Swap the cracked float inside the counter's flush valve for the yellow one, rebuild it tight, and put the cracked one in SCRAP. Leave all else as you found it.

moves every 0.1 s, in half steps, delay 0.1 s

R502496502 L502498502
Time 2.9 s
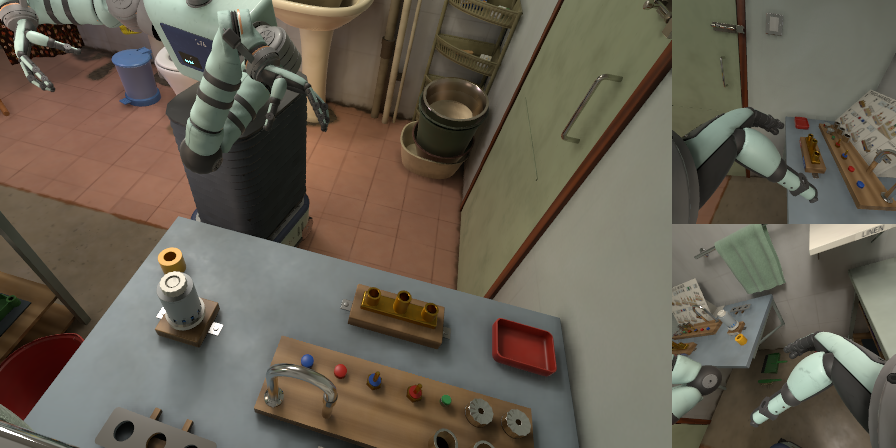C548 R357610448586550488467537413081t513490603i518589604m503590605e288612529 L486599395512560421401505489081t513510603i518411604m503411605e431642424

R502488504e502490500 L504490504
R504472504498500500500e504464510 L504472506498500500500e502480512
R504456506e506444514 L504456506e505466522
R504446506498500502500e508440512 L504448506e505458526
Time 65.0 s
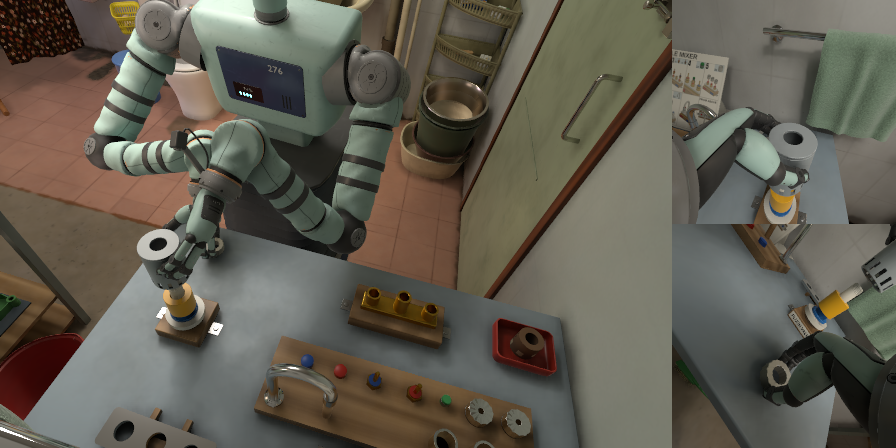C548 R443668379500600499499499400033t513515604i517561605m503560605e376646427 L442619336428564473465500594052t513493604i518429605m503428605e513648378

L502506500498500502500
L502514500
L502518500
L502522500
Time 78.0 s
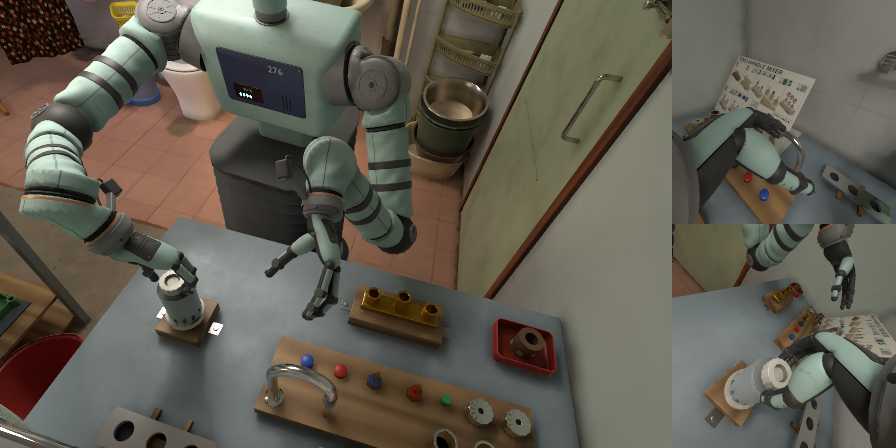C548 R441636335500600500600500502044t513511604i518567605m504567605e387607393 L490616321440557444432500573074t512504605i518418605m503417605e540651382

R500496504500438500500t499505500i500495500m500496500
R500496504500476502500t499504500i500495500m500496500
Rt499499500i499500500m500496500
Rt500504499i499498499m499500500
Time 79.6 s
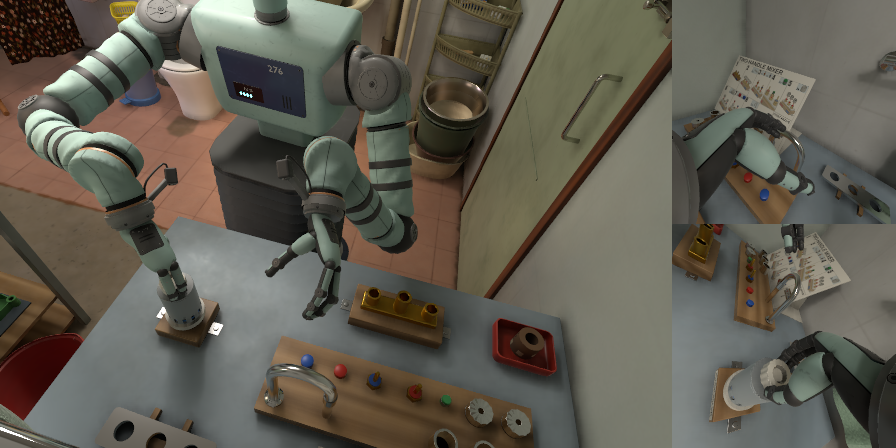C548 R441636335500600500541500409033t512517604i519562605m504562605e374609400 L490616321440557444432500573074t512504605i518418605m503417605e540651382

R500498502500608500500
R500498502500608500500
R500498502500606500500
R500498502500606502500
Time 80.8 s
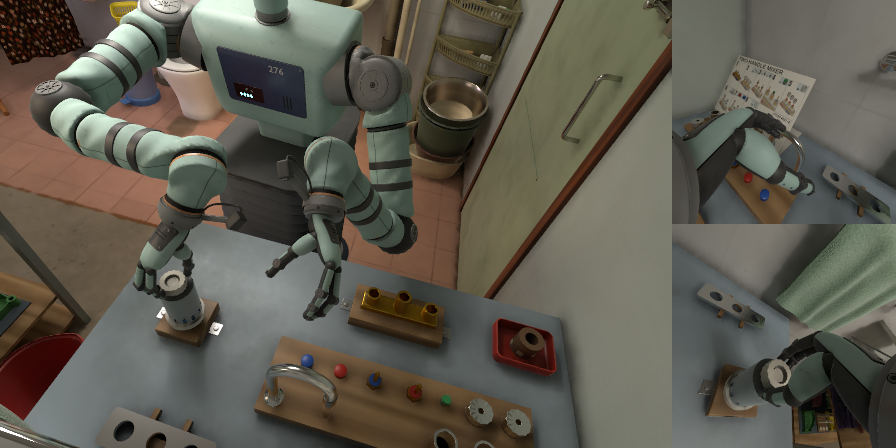C548 R441636335500600500449500414041t513513605i519566605m504566605e387599392 L491616321440557444432500573074t512504605i518418605m503417605e540651382

R498496504500394500500t500497500i499503500
R498498502498394498500i499501500
R500498502500394498500
R500498502500394500500
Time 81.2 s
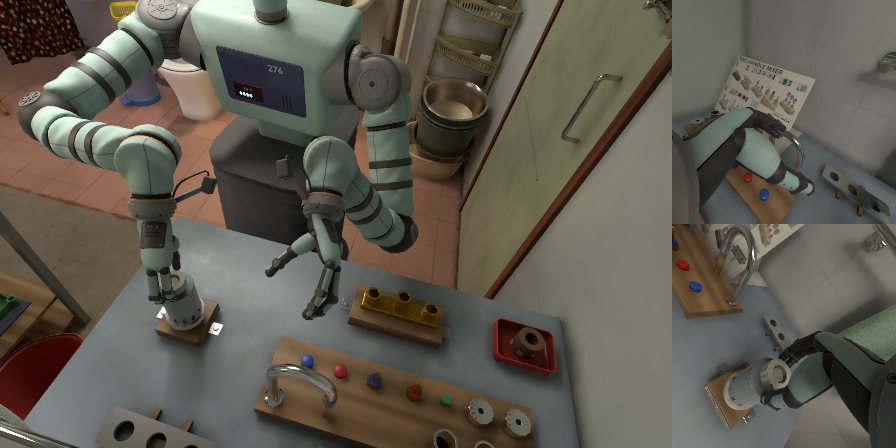C548 R441636335499600500527500404047t512510605i518569605m504569605e375607399 L490616321440557444432500573074t512504605i518418605m503417605e541651382

R498498502500394498500
R498496500500396498500
R500496500500396498500e531510483
R502496502500394500500
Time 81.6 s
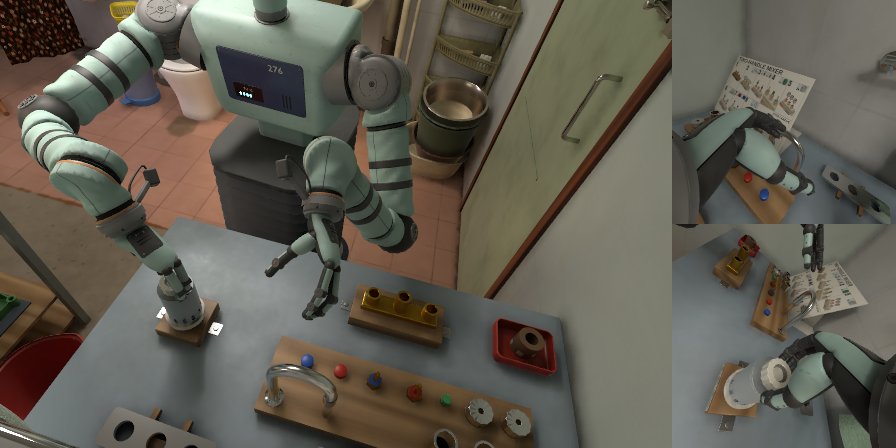C548 R441636335500600500588500453047t513510605i518569605m504569605e376610400 L490616321440557444432500573074t512504605i518418605m503417605e540651382

R502496502500394500500t500503500i500497500m500497500
R502496502500394500500t500505500i500492500m500492500
R502496504500402500500t500505500i500495500m500495500
R502496504498438500500t500505500i500495500m500495500
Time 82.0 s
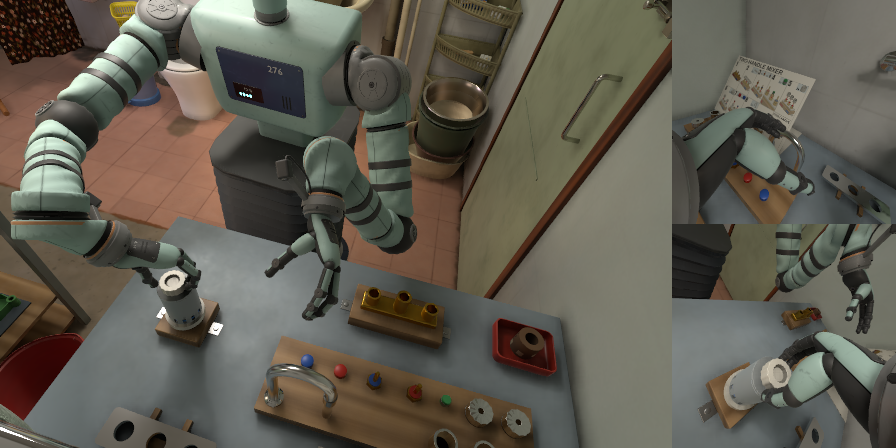C548 R441636335500600500595500530038t513513605i518564606m504563605e392604391 L490616321440557444432500573074t512504605i518418605m503417605e540651382

R500496504498476500500t500504500i500500499m500496500
R498496504500496500500i500497500m500499500
R496496504500512502500t501511498i500492499m500498499
R498498504500550502500t501518495i500487497m500495498
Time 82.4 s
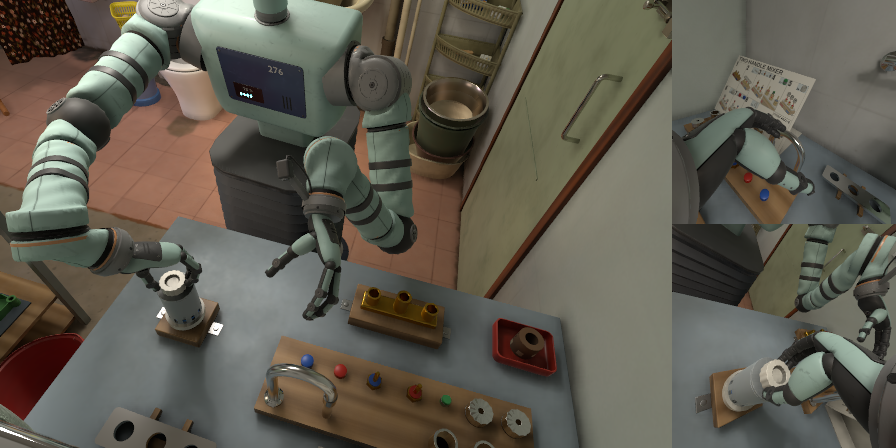C548 R441636335500600500593500537034t513516605i518563606m504562605e393603390 L490616321440557444432500573074t512504605i518418605m503417605e540651382

R498498504500586500500t502519495i499486497m500493498
R498498504500602500500t503521495i499485497m500492498
R498496504500606498500t503520495
R498496502498606498500e449512532
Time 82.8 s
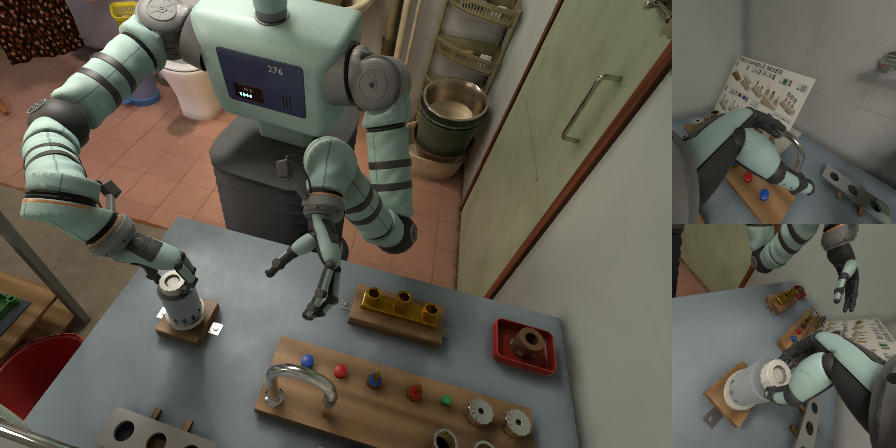C548 R441636335499600500594501466032t512517604i518562606m503561605e377609398 L490616321440557444432500573074t512504605i518418605m503417605e540651382

R498498504498606500500i499485496
R498498504500606500500
R500498504500606498500e502482492
R500498504498606498500
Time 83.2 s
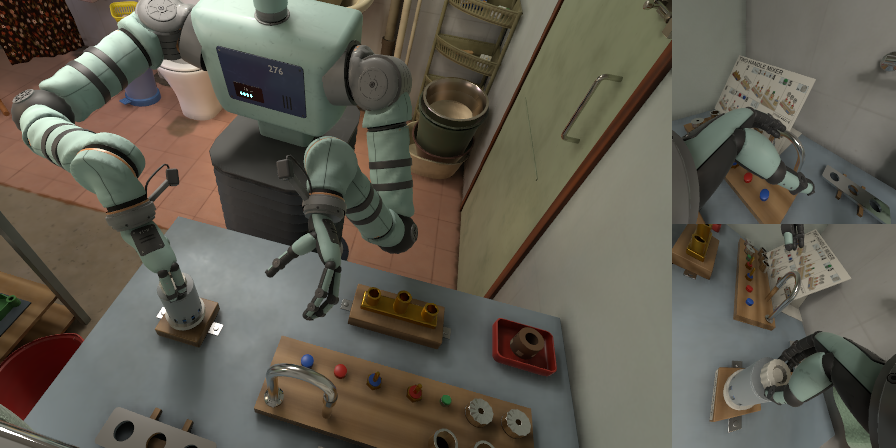C548 R441636335500600501540500408032t512517604i518562605m503561605e373606400 L490616321440557444432500573074t512504605i518418605m503417605e540651382

R500498504498606500500
R500498504500606502500
R500496502500606500500
R500496502500606500500
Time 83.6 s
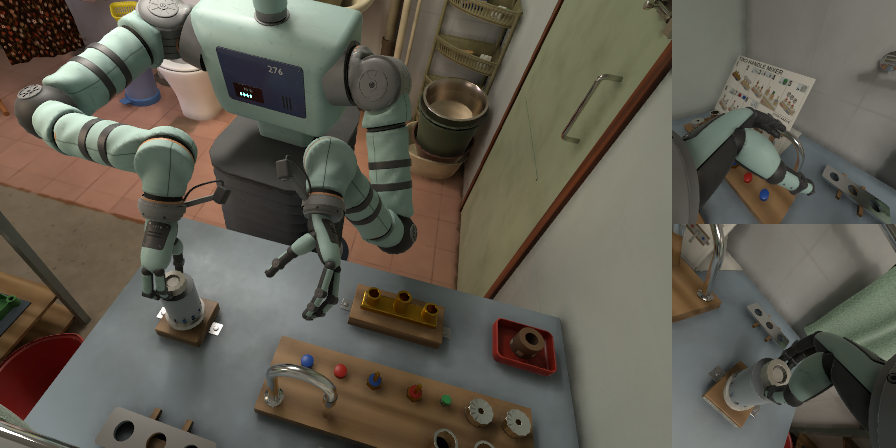C548 R441637335501600500461500408032t512517604i518562605m503561605e384599393 L490616321440557444432500573074t512504605i518418605m503417605e540651382

R500496504500600502500t503515497i499488498m500495499
R500496504500564502500t501505500i500496500m500498500
R500496502500526502500t499500500i500501500m500501500
R498496504500504500500t500499500i500501500m500501500
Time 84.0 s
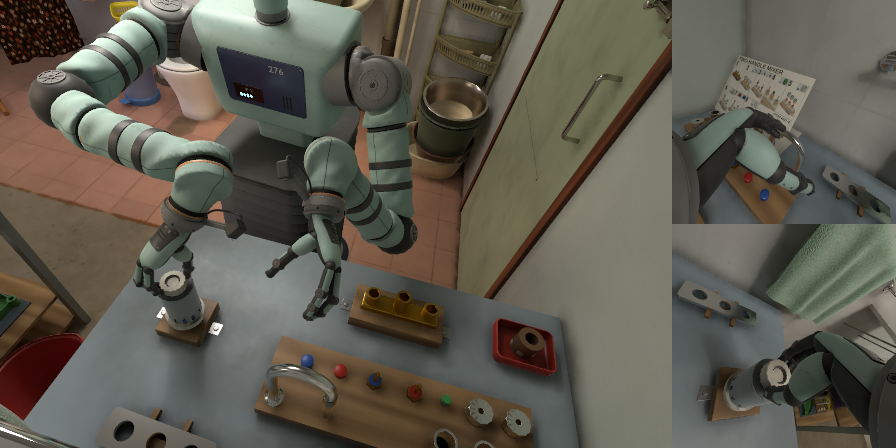C548 R441637335500600500422500438034t511515605i518563606m503562605e395590388 L490616321440557444432500573074t512504605i518418605m503417605e540651382

R498496504500488500500t501499500i500502500m500502500
R498498502500452500500t501498500i500502500m500503500
R500498504500414500500t500495500i500506500m500506500
R498498504500398500500t500495500
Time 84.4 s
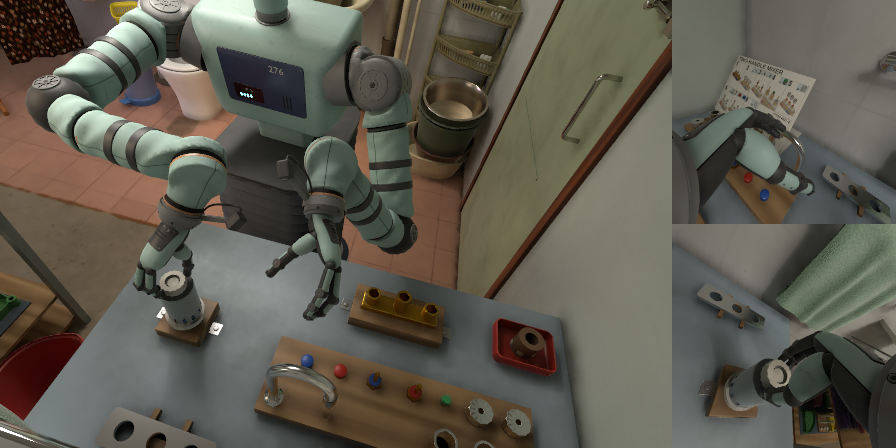C548 R441637335500600500449500414041t512513605i518566606m503565605e387597391 L491616321440557444432500573074t512504605i518418605m503417605e540651382

R496496502500394500500t500497500i500503500
R498496502500394500500
R500498502498394500500
R500498502498394498500
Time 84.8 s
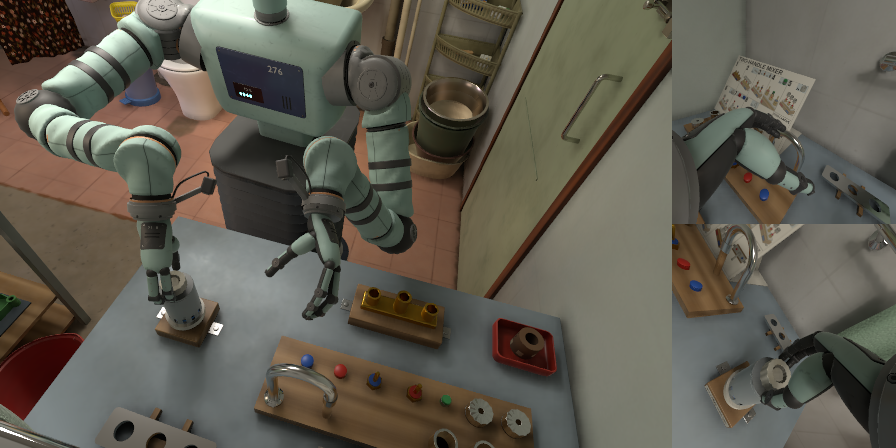C548 R441637335499600500527500404046t512510605i518569606m503568605e374607399 L490616321440557444432500573074t512504605i518418605m503417605e540651382

R500496502500394498500
R500496502500396498500
R500496502500396498500
R500496500500394500500
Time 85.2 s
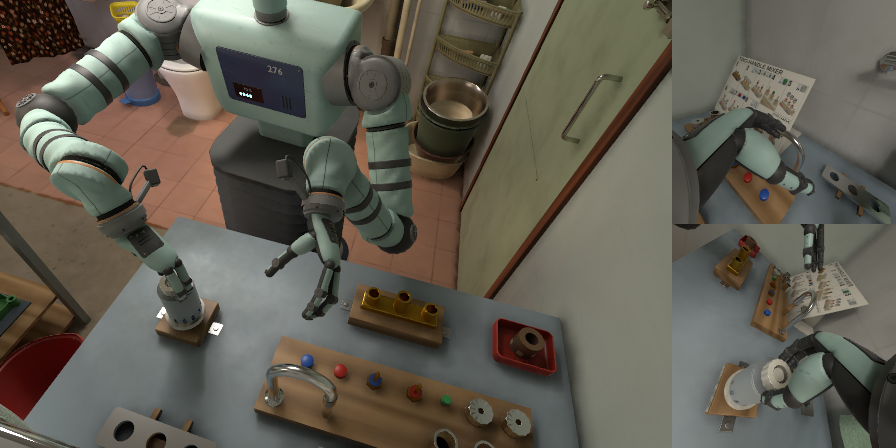C548 R441637335500600500588500453046t512510605i518569606m503568605e375609400 L490616321440557444432500573074t512504605i518418605m503417605e540651382

R502496502500394500500t501504500i500498500m500497500
R502496502500396500500t501506500i500492500m500495500
R500496502498402500500i500490500m500495500
R500496504498436500500t500505500i500495500m500495500
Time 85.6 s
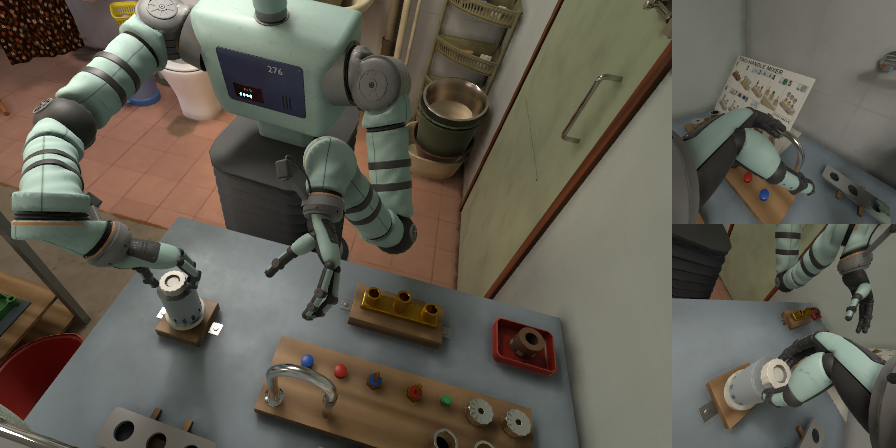C548 R441637335501600500595499530037t513514605i518564606m503564605e391603391 L490616321440557444432500573074t512504605i518418605m503417605e540651382

R500496504500474502500t500504500i500499500m500495500
Ri500496499m500499499
Rt500511498i499490498m501498499
Rt500514497i499489498m501496499
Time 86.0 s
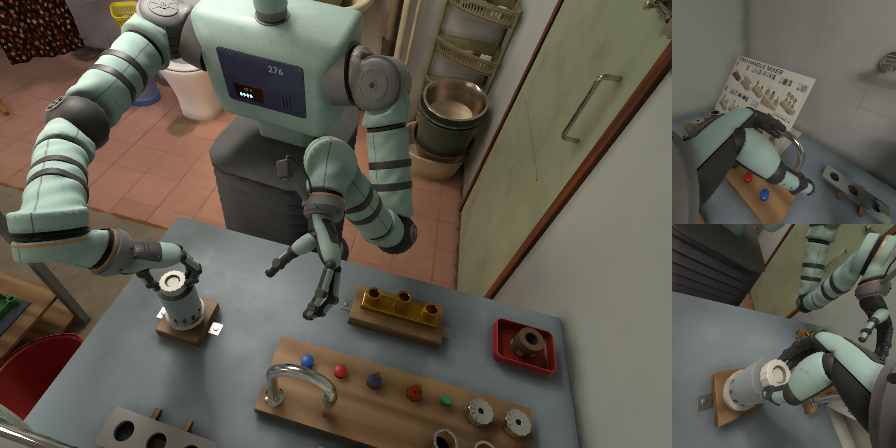C548 R441637335500600500591500541034t514516605i518563606m503563605e395602390 L490616321440557444432500573074t512504605i518418605m503417605e540651382

hold
R500496504500508500500t500515497i500488498m500494499
R500496504500546500500
R498498502500586500500
R496498502498602500500e423538541
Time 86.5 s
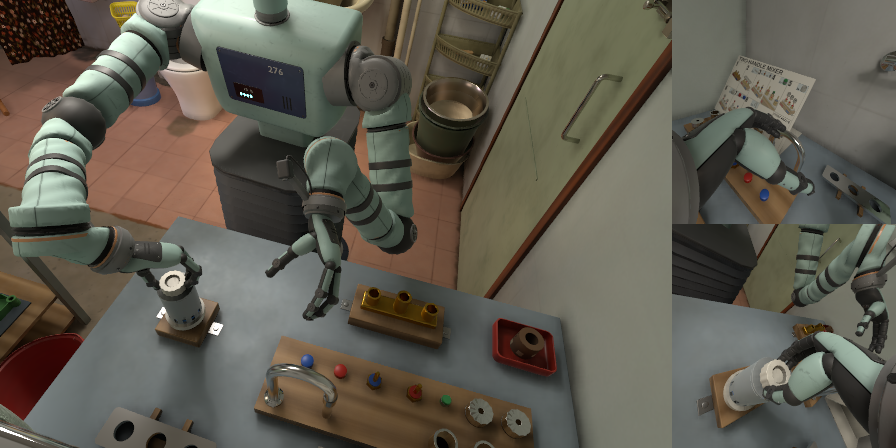C548 R441637335499600500599501517033t513516605i519562606m503562605e385606394 L490616321440557444432500573074t512504605i518418605m503417605e540651382

R498498504498606500500t501518496i499488497m500494498
R498498502498606498500t501519495i498486496
R498498502500606498500t502520495m501493498
R498498502500608498500e482488507
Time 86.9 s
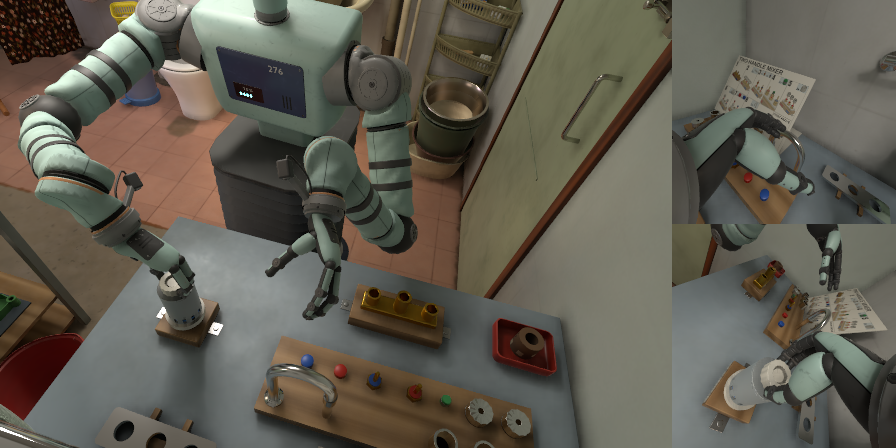C548 R441637335499600500580501441033t512517605i518562605m503562605e373607401 L490616321440557444432500573074t512504605i518418605m503417605e540651382

R498498502500608500500i499485497
R498498502500606500500
R498498502498606500500
R498498504498608500500
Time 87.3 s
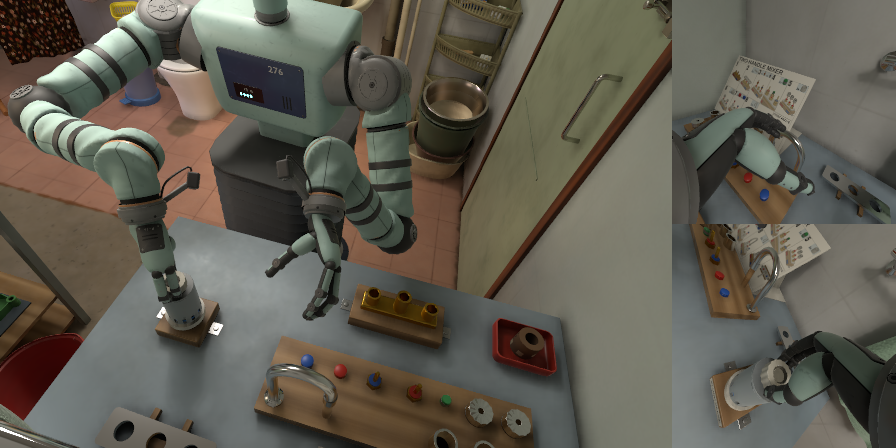C548 R441637335500600501512501401033t512517605i518562606m504562605e376602397 L490616321440557444432500573074t512504605i518418605m503417605e540651382

R498498502500608500500
R498498502502606500500
R498496504500598502500t502515497i499489498m500494499
R498496504498564502500t500505499i500496499m500498499
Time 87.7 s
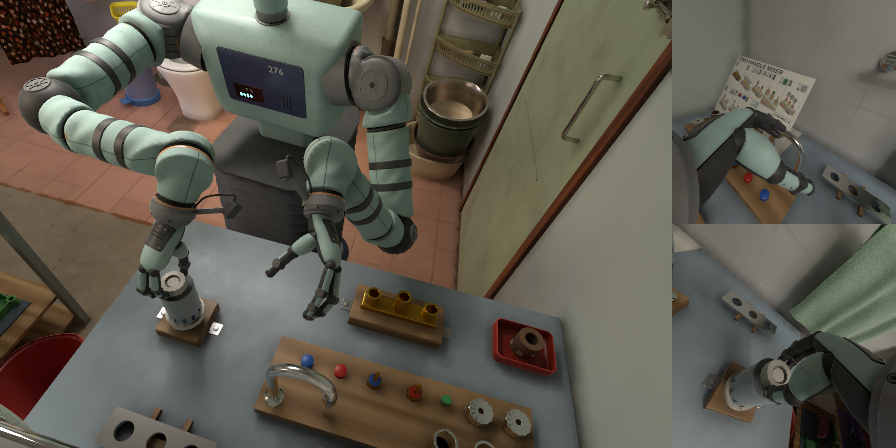C548 R441637335501600500436501423033t513517605i519562606m504562605e392591389 L491616321440557444432500573074t512504605i518418605m503417605e540651382

R498496504498526500500t499500500i500501500m500501500
R498496504500504500500t500499500i500502500m500502500
R498496504500488500500t500499500i500502500m500502500
R500498504500452498500t500499500i500502500m500503500
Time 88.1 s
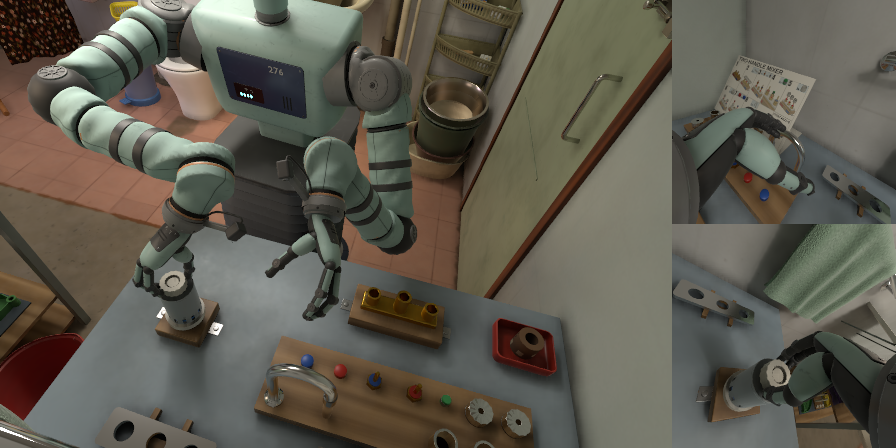C548 R441637335500600500423500436037t513514605i519564606m504563605e394589389 L490616321440557444432500573074t512504605i518418605m503417605e540651382

R500498502500414498500t500495500i500506500m500506500
R498496502500398500500i499505500m500504500
R498496504500396500500
R498498502498394500500t500499500
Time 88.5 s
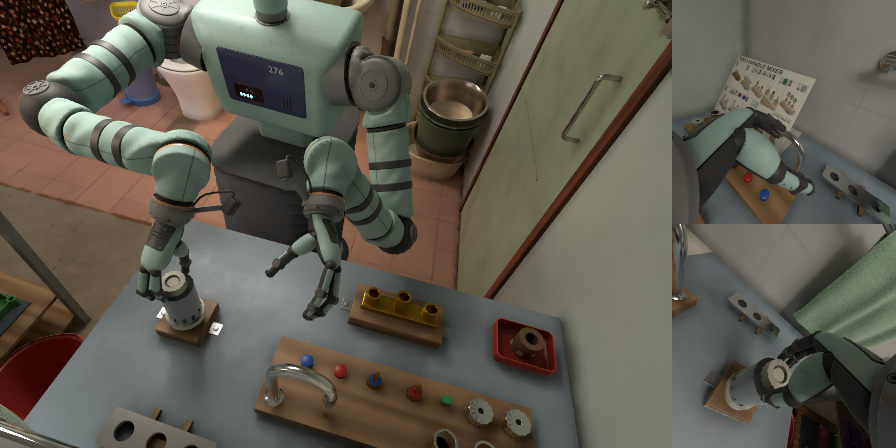C548 R441637335500600501476501403046t513510605i519569606m504568605e379601395 L490616321440557444432500573074t512504605i518418605m503417605e540651382

R498498502498394500500i499500500
R500496502500394498500
R500496500500394498500
R500496500500394498500
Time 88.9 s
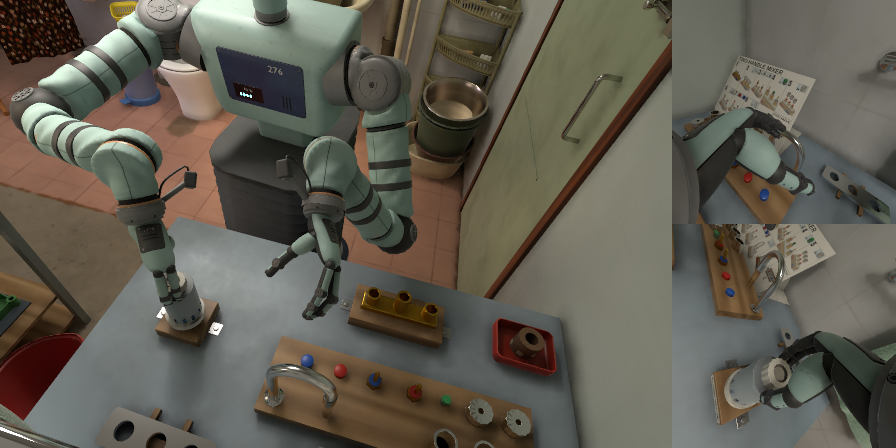C548 R441637335499600500555501416047t513510605i517569606m504568605e372607401 L490616321440557444432500573074t512504605i518418605m503417605e540651382

R500496502500394498500
R500496502500396498500
R500496502498396500500t500503500i500498500m500497500
R502496502498394500500t500508500i500493500m500495500
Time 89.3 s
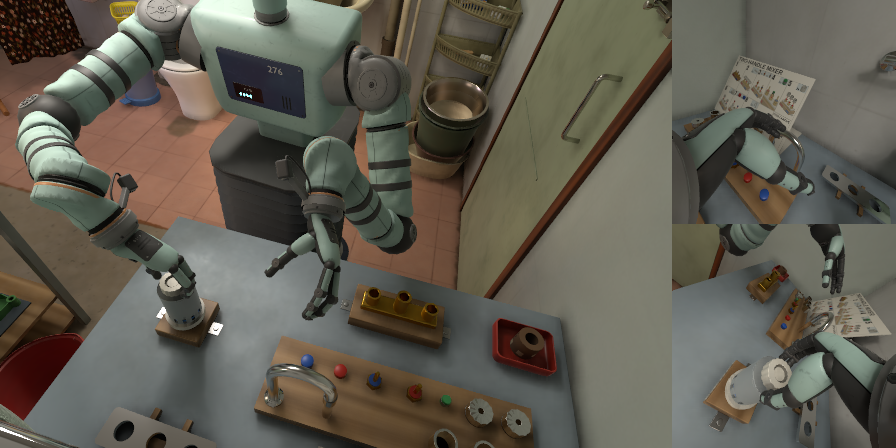C548 R441637335500600500598500481047t513510605i517569606m504568605e381607396 L490616321440557444432500573074t512504605i518418605m503417605e540651382

R502496502500400500500t500505500i500490500m500495500
R502496504500436500500t500504500i500494500m500495500
R500496504500476500500t499500500i500500499m500495500
R498496504500496502500t500505499i500495499m500499500
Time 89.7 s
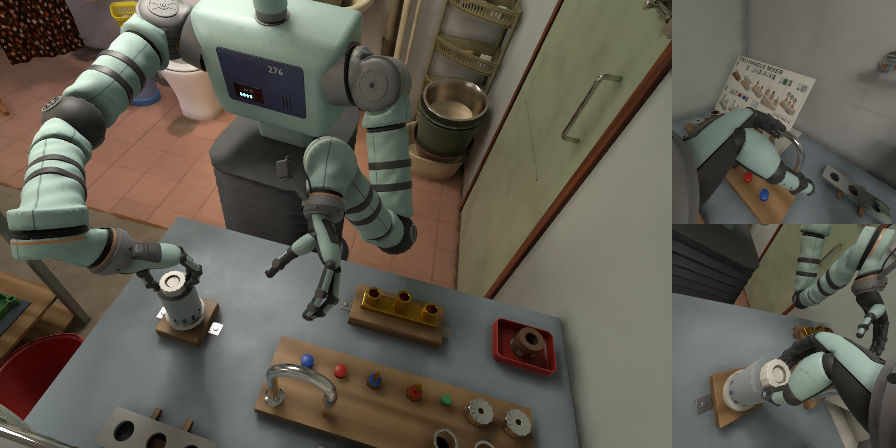C548 R441637335501600500592499540036t513514605i517563606m504562605e394602390 L491616321440557444432500573074t512504605i518418605m503417605e540651382

R498496504498512502500t500513497i500490498m500498499
R498496504498550502500t501515497i500488498m500497499
R498498504500586500500
R498496504500602498500t502516497i499488498m500495499e425534541
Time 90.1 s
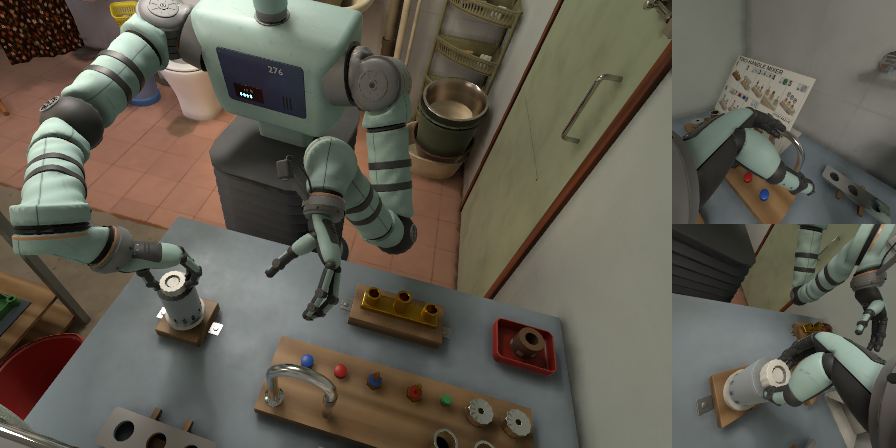C548 R441637335499600500599501515033t512516604i518562605m504562605e384605394 L490616321440557444432500573074t512504605i518418605m503417605e540651382

R498496502500606498500t503518496i499486497
R498498502500608500500t503520495i499485496m500494498
R498498504500606500500t503521495i499484496m500494498
R500498504498606498500t503520495e484486507
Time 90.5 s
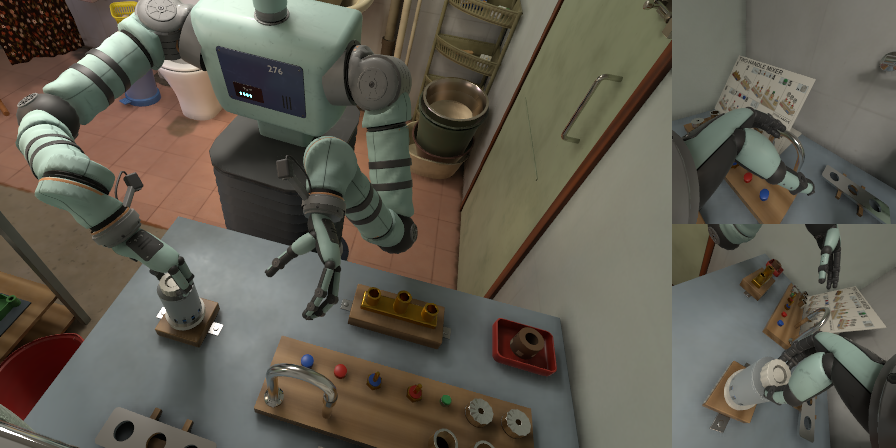C548 R441637335499600501579501439033t512517604i518562606m503562605e372606401 L490616321440557444432500573074t512504605i518418605m503417605e540651382

R500498504498606498500
R498496504500606500500
R500496502500606500500
R500496502498606500500
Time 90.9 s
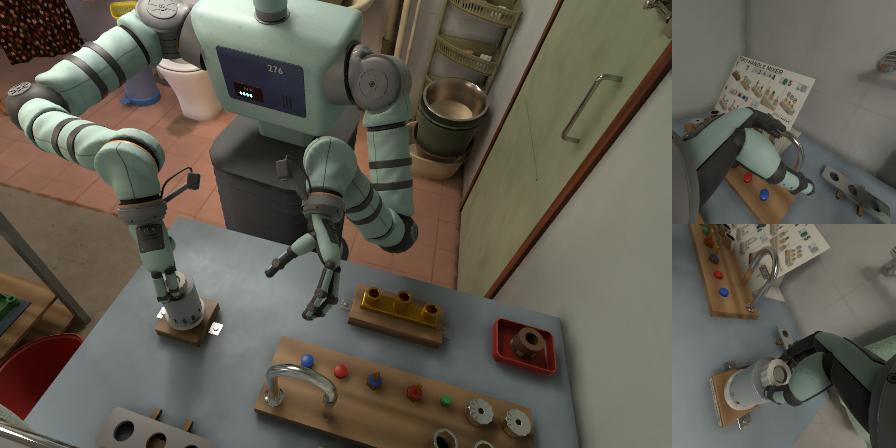C548 R441637335500600501511501401032t513517604i517562606m503561605e376600397 L490616321440557444432500573074t512504605i518418605m503417605e541651382

R498496502498608500500
R500496502500608502500
R500496502500598502500t502515497i500488498m500496499
R498496502500562502500t500505499i500496499m500499499
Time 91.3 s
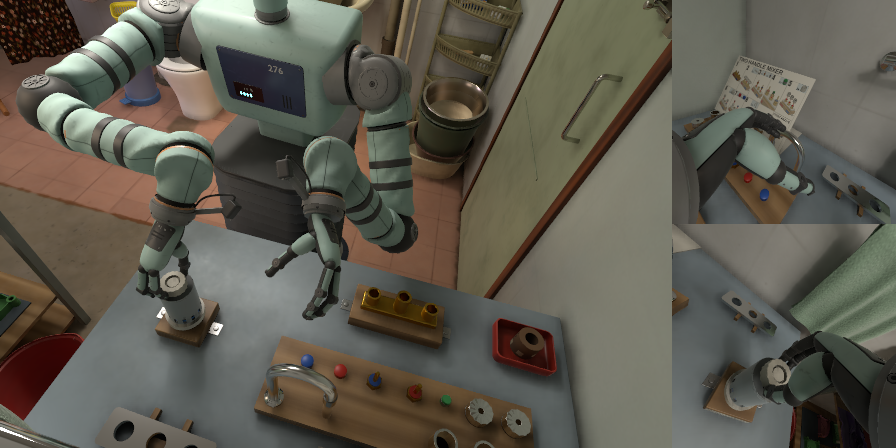C548 R441637335501600500436501423032t513517604i517562606m503561605e392590389 L490616321440557444432500573074t512504605i518418605m503417605e540651382

R498496502500526502500t500499500i500501500m500501500
R498496504500506500500i500502500m500502500
R498496504500490500500t501499500i500502500m500502500
R500496502500450500500t501499500i500503500m500503500
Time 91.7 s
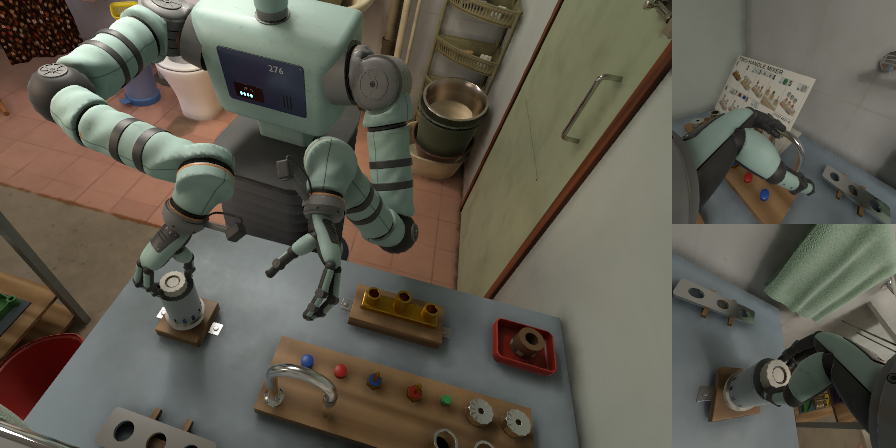C548 R441637335500600500423500437037t513514605i518564606m503563605e394588389 L490616321440557444432500573074t512504605i518418605m503417605e540651382

R500498502500412500500t500495500i500505500m500506500
R498498504500398500500
R498498504498396500500t500497500
R498496502498394498500t500499500
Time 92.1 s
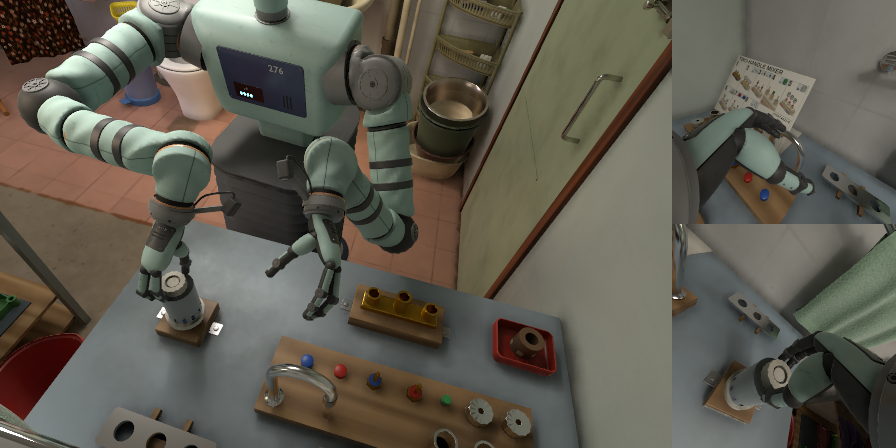C548 R441637335500600501477501403046t513510605i518568606m503568605e379600395 L490616321440557444432500573074t512504605i518418605m503417605e541651382

R498496502500394498500
R500496502500394500500
R500498502500394500500
R500498502500394498500
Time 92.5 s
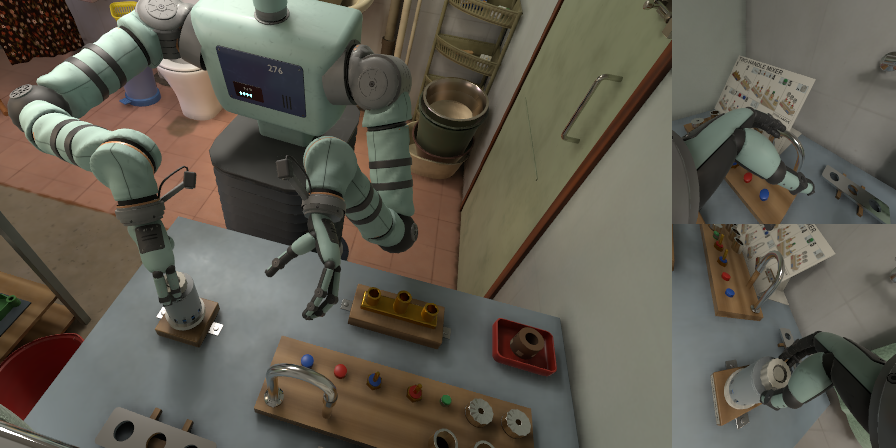C548 R441637335499600500555501416047t513510605i518569606m503569605e372606401 L490616321440557444432500573074t512504605i518418605m503417605e541651382

R500496502500396498500
R500496500500396498500e549508474
R500496500500394500500t500503500i500497500m501498501
R502498502500394500500t500505500i500492500m501492501
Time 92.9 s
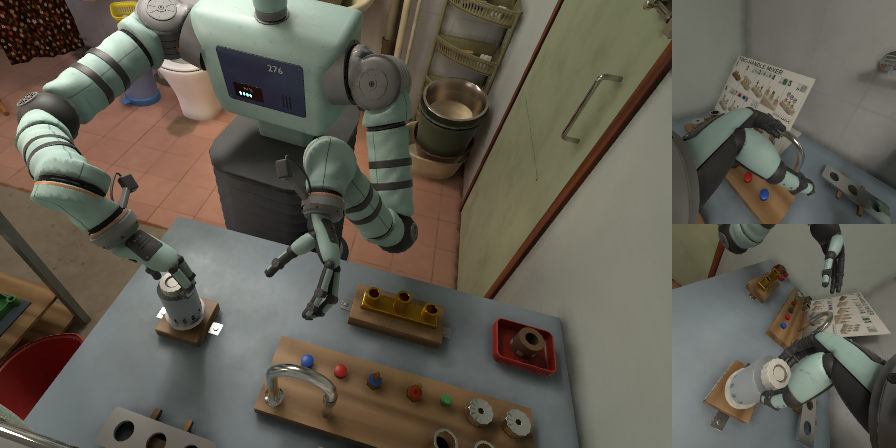C548 R441637335500600500598500481047t513510605i518569606m503569605e381607396 L490616321440557444432500573074t512504605i518418605m503417605e540651382

R502496504498402500500t500505500i500495500m500493500
R502494504498436500500t500505500i500494500m500494500
R500496504500474500500t500504500i500499500m500496500
R498496506500494502500t500501500i500498500m500499500
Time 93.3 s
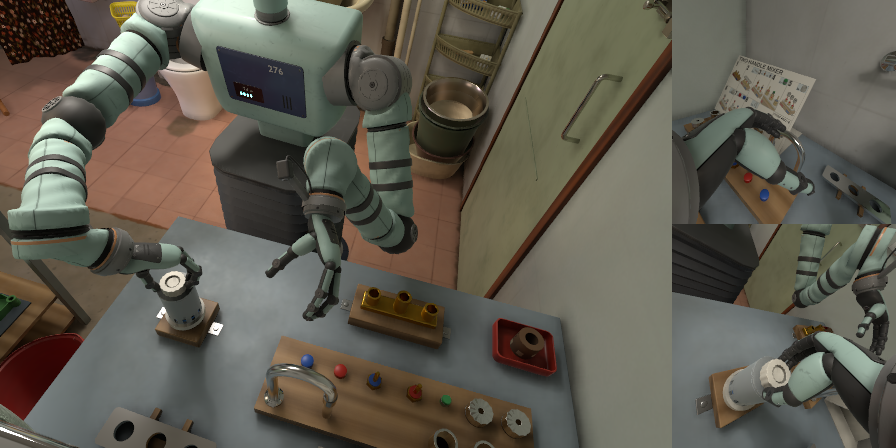C548 R441637335501600500592499540036t513514605i518563606m503562606e394602390 L491616321440557444432500573074t512504605i518418605m503417605e540651382

R496496504t500508499i500493499m500498499
Rt501516497i500488497m500495498
Rt501520495i499485496m500492497
R498498504500508500500
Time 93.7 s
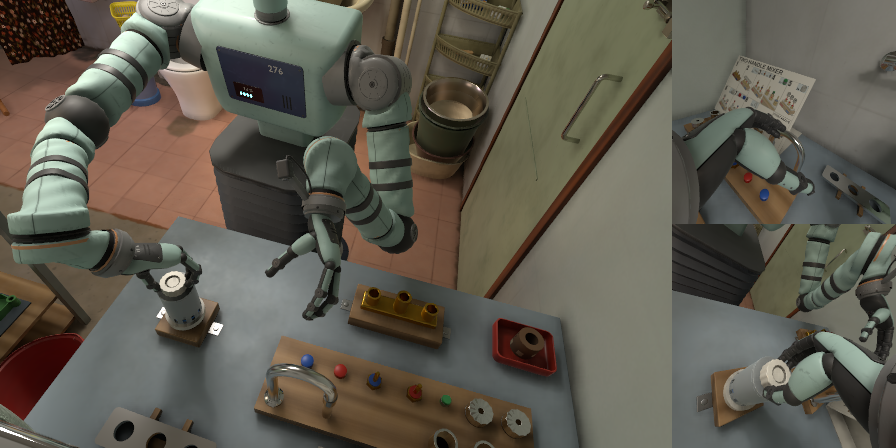C548 R441637335500600500591500541033t513516605i518563606m503561605e395601390 L490616321440557444432500573074t512504605i518418605m503417605e540651382

R498496504500544500500t501514497i499488498m501493499
R498496504500582500500t501515497
R498498504498598500500t502517496i500487497m501493498
R498498504498602500500t503519496i499486497
